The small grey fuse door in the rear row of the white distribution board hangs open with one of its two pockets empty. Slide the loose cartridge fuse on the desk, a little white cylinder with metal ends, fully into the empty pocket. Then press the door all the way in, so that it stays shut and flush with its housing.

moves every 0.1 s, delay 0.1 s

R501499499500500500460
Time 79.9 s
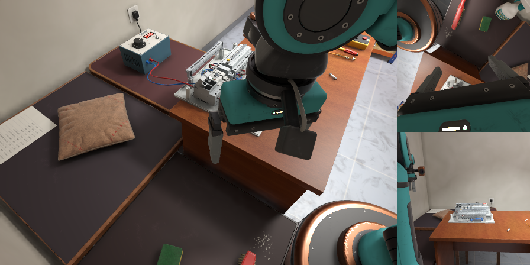C552 R523575297500600500402500481110

R506500504500500500460
R513503512501500500460
R524506524502499501460
R533510534503499501461
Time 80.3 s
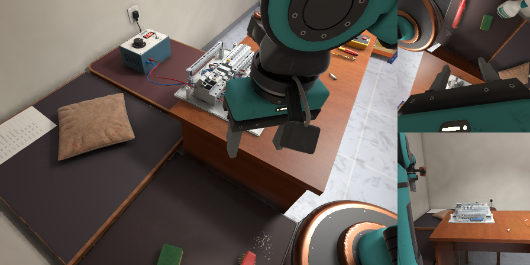C552 R527577302500600501402500480046

R540511541504498502500
R543513544505498501500
R544513545505498501500
R544514546505499501500
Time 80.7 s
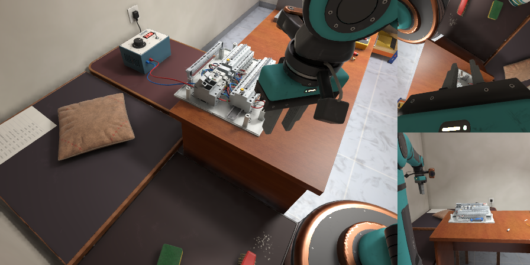C552 R542582318498600505402499478028

R544514546505499501500
R545513546505499501500
R544513546505499501500
R544513546505499501500
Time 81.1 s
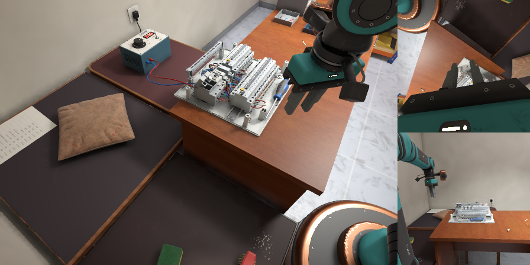C552 R558587335496599510403499477028

R544514546505498501500
R544514547505498501500
R544514547505498501500
R544513547505499500500
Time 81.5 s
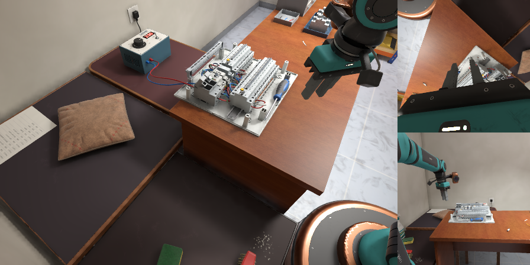C552 R574593353494599515403498474028

R544513546506499500500
R544513547506499501500
R544514546505499501500
R544514547505499501500
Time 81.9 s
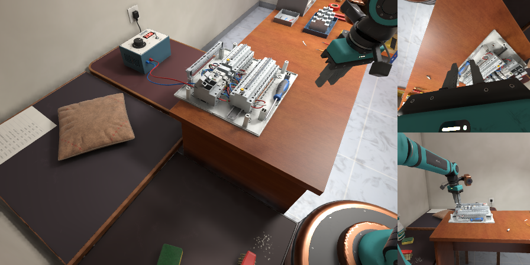C552 R590598370492598520404498473028

R543514547505498500500
R544513547505498500500
R544513546505499500500
R544513546505499501500
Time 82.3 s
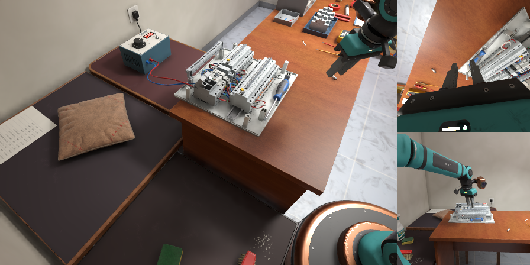C552 R606604388491596525405498470028

R544514546505499501500
R544514547505498501500
R543516547505498500500
R542519546506499500500
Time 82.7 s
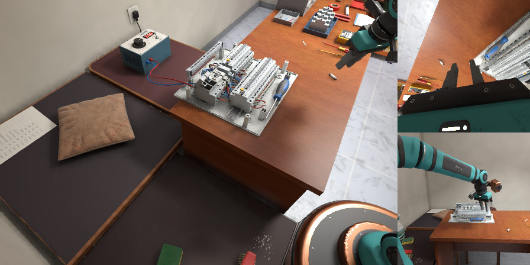C552 R620609403488595529405498468028

R539526543506499501500
R537532540506498501500
R533537536506498501500
R528539531506498501500
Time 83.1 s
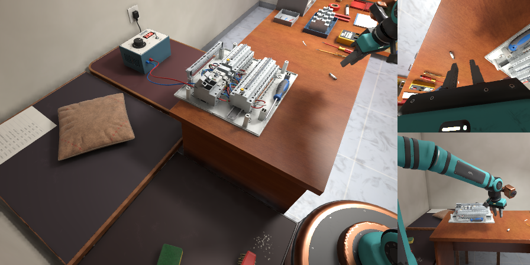C552 R636621420486592536406499466028

R522534524506499501500
R516526517504499501500
R510515510503499500500
hold
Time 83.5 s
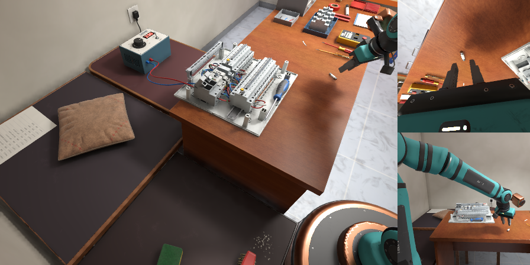C552 R642632428484590540407499464028

R501500501
hold
hold
hold
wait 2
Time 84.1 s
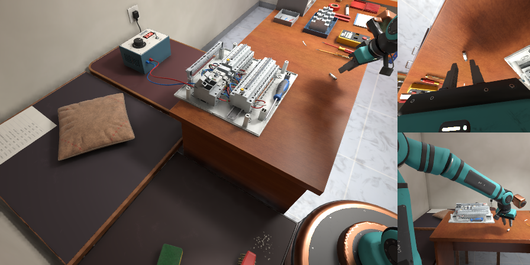C552 R643632428484590541407500464028

R499498498
hold
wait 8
R499508502
R497518504500501500500
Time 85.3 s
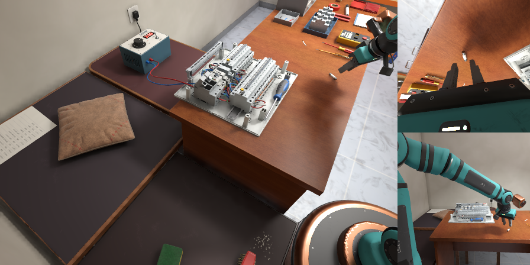C552 R642632428484590541407500464028

R496526506
R496526505
R497521503
R499515501
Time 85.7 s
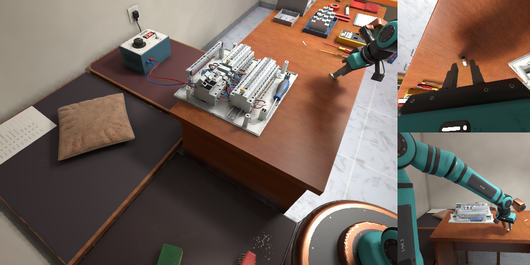C552 R641641430485590541406500465028

hold
R500502499
hold
R500500499500500501472
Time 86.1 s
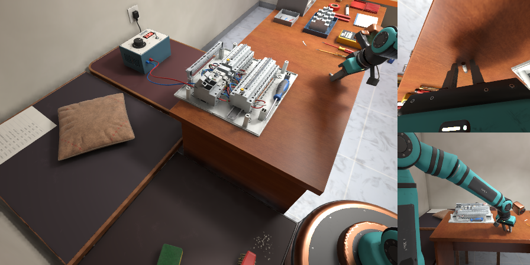C552 R641644431484590541406500465028

hold
hold
hold
hold
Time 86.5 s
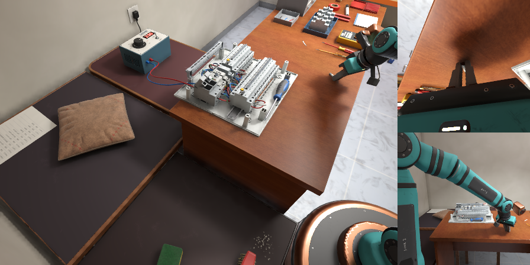C552 R641644431484590541406499465009

hold
R498489499
R496477499499499499500
R493460497499498499500
R487450495499497499500
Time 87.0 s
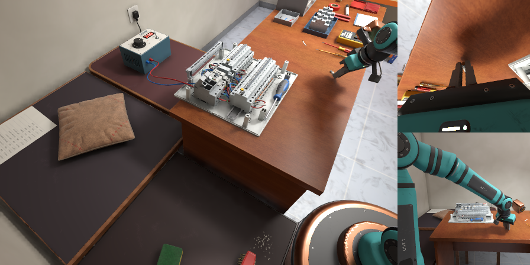C552 R640639430484590540407500464009

R475449492499496499500
R462453489499495499500
R452461487498494499500
R448465485498493499500
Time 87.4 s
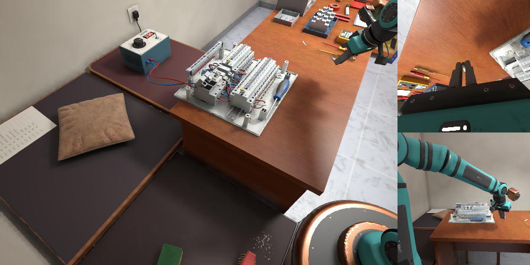C552 R627620427484591538409501458009

R446469485498492499500
R444472484498492499500
R442477484497492499500
R440481484497492499500
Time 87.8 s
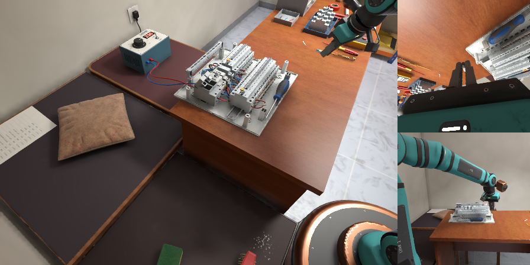C552 R607609421482592534414502450009

R439488483497492499500
R438493483497492499500
R438496482497491499500
R437499483497491499500
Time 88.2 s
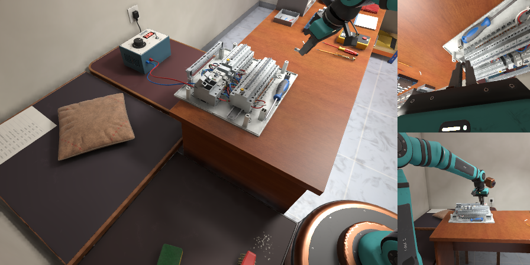C552 R584606415482594528419502441009

R437501482497491499500
R438502482497491498500
R438501482497491498500
R438501483497491499500
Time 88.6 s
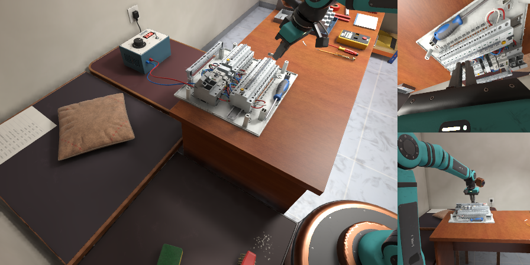C552 R561606408482596523427502432009

R438501483497491499500
R438501483497491499500
R438501483497491499500
R439501483497492499500
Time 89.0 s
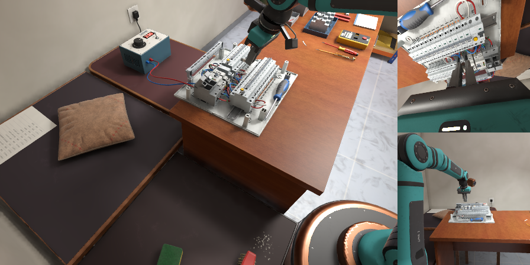C552 R541607403482597518434502425009

R443500484497492499500
R449500485497493499500
R461500488498494499500
R473500491499496500500
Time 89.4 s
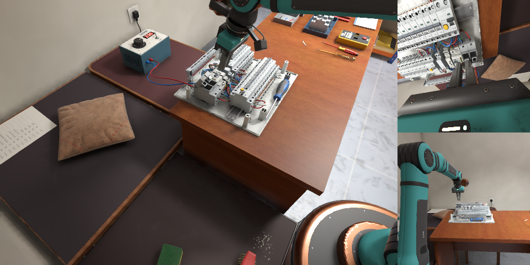C552 R520607397483598513441500419009

R487499495
R495498498
hold
hold
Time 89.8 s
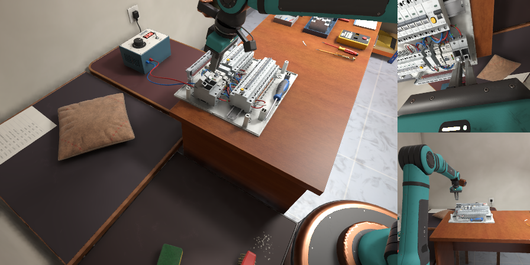C552 R514608396482598512443500418009

hold
hold
hold
R502498500
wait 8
R502501498498499497500
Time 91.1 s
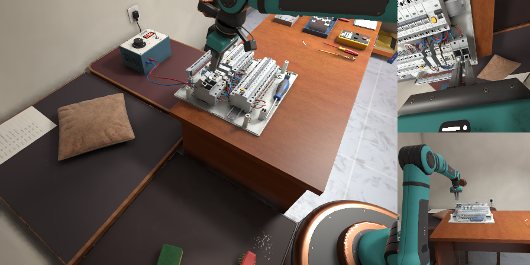C552 R514607396482598512443500418009

R503503496496499493500
R504507495493500489500
R505508494491500487500
R506509493489500485500
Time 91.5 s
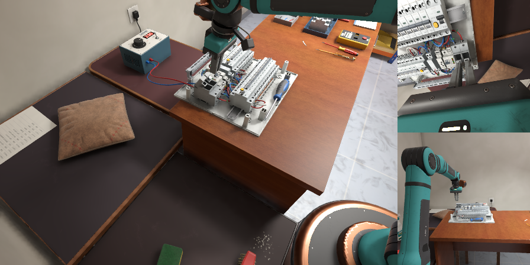C552 R515610395494600505444500417009

R505510493489500483500
R502511495489500483500
R498510499490500484500
R496509502491500487500
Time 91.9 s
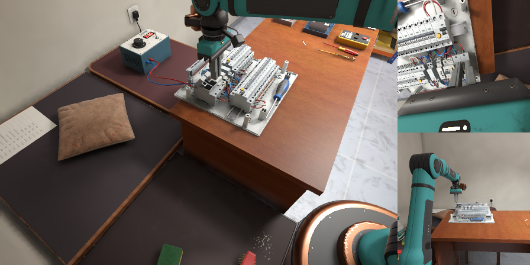C552 R516614393512599492444500417009

R495507503494500491500
R495506503496500495500
R495504503
R496505502
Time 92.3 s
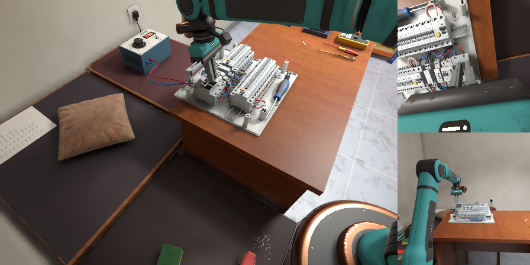C552 R514617394523596485444500417009

R498504501
R499503500500500499500
R499502501499500498500
R498502502496500494500
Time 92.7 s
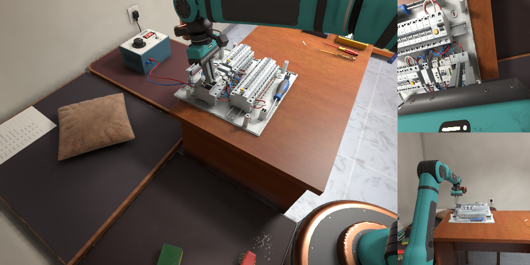C552 R513619395524596484444501417009

R497501503493500490500
R496501503491500487500
R496501502492500487500
R497500501494500491500
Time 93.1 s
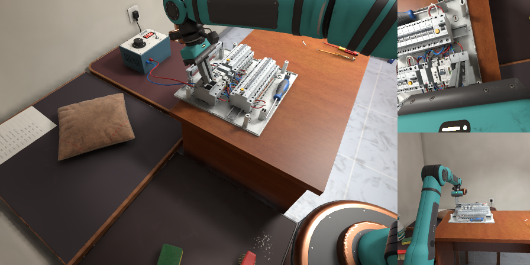C552 R511620396537589475444501417009

hold
hold
hold
R502498499501500501510
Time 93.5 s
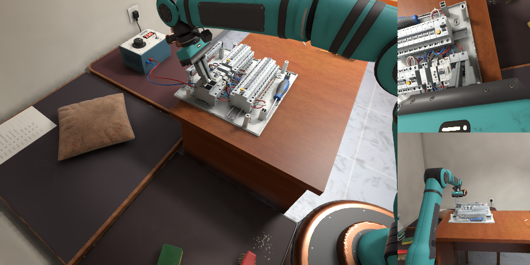C552 R510620397541587473444500417009

R501499499500500501507
R501498499
R501499500500500500500
hold
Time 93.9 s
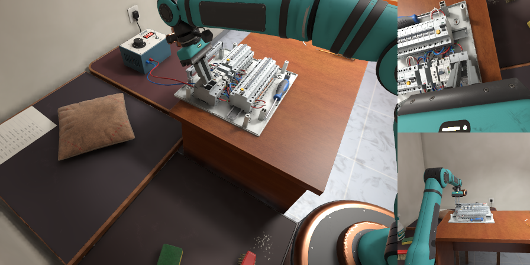C552 R511620397540587473444500417016

R501498499
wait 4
R501499499500500500484
hold
hold
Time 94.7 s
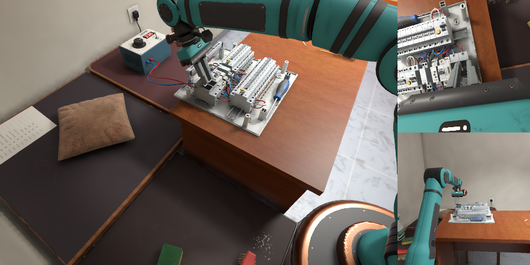C552 R511620396540587473444500417000

hold
R502498499502500503500
R503499499506500509500
R503500498508499513500
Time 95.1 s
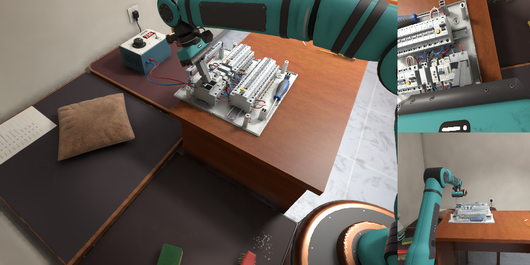C552 R511621396537590476444500417000

R502502498509499513500
R501503499507500511500
R500502500505500508500
R501496501504500506500
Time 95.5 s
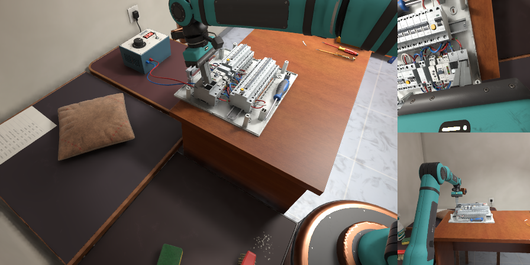C552 R511622396524596484445500417000

R503488501503500505500
R500482505504500507500
R493482512507500511500
R485488518510500514500
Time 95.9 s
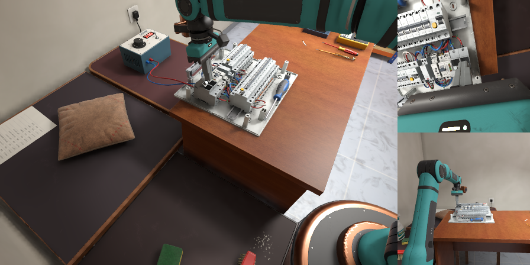C552 R510617398515598490445500417000

R482493520512500517500
R484498517511500517500
R490504511510500515500
R497508504508500512500
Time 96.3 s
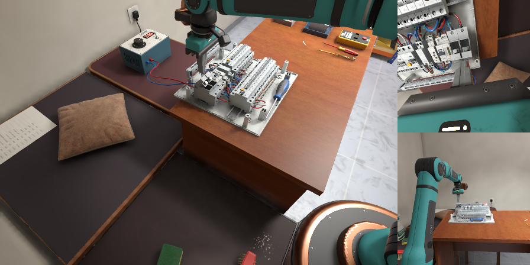C552 R504617405495600503445500417000

R504510497507500510500
R510509493506500508500
R513506492505500507500
R513505492504500507500
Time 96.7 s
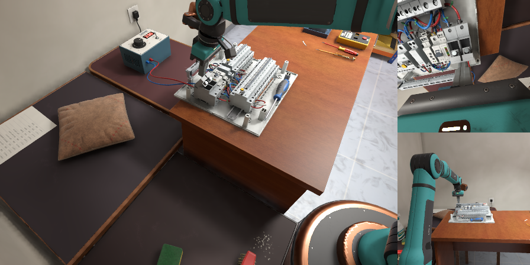C552 R506620403484598511445500417000

R512506492504500507500
R511508492504500506500
R510509492504500506500
R509510494504500505500
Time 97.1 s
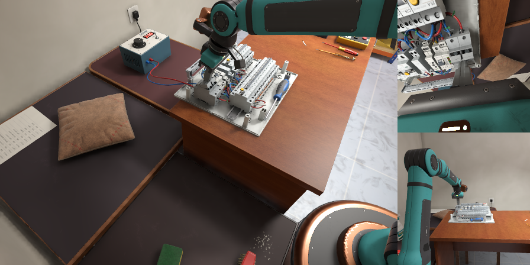C552 R510624401476596516445500417000

R507510496503500504500
R504508498502500503500
hold
hold
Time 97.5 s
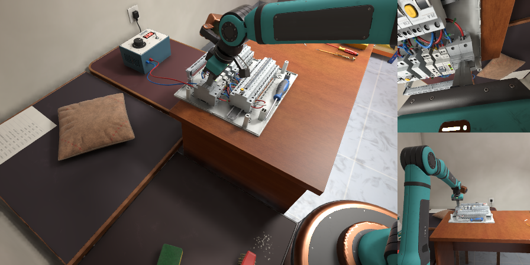C552 R512626400471594519445500417000

hold
R502494498
R503484497500500499540
R506468496500500500540
R508457495500500500540
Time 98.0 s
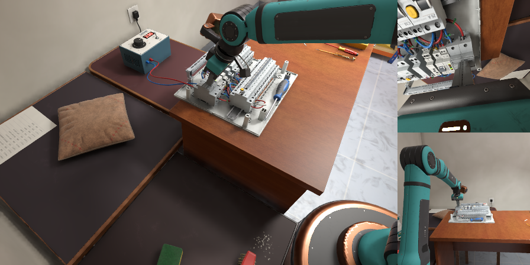C552 R512623399472594519445500417021

R510455494500500500540
R510459493500500500540
R509467494500500500539
R506476496
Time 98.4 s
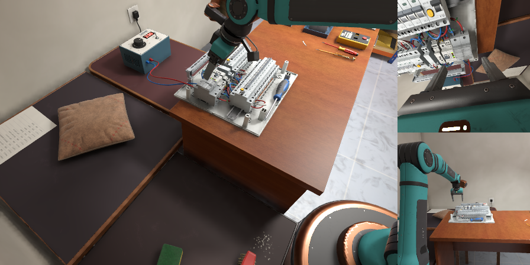C552 R515608397471594519445500417101

R503486498
R502494499
hold
hold
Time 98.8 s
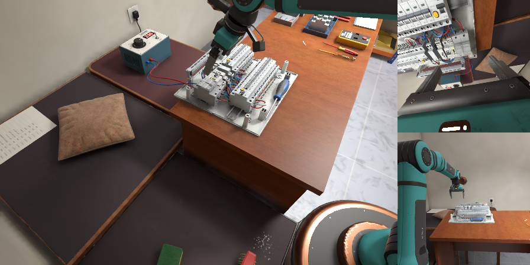C552 R516603397472594519445500417110

hold
hold
hold
hold
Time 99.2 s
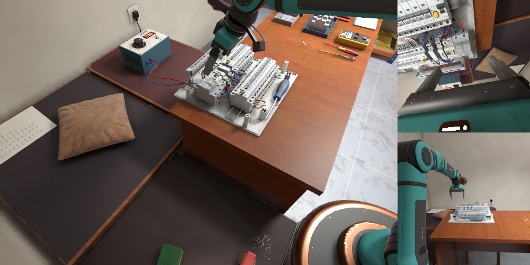C552 R516603397472594519445500417110

hold
hold
hold
hold
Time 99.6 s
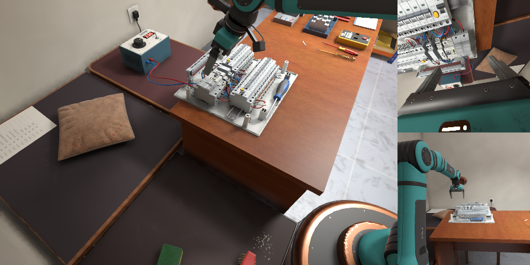C552 R516603397472594519445500417110

done
